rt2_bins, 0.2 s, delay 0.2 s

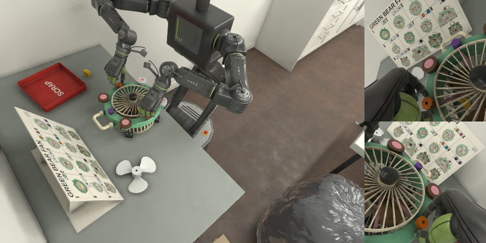R 475 -83 134, -2 0 -100, 98 19 -2, 13, tips 18 28 125, 15 68 125, 7 44 72, -10 40 64, -21 39 58. L 503 143 138, 0 0 -100, -100 -6 0, 13, tips 13 -27 124, 15 -66 125, 7 -44 72, -10 -40 64, -21 -39 57. Base. Camera 955 625 962, -51 -34 -79, -67 74 12

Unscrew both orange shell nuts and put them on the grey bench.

0 128 129 128 127 128 63 236 128 125 128 128 128 128 128 128 128 128 128 128 128 128 128 129 128 129 128 126 65 255 128 128 128 128 129 128 128 128 128 128 128 128 128 128 128 128 128 128
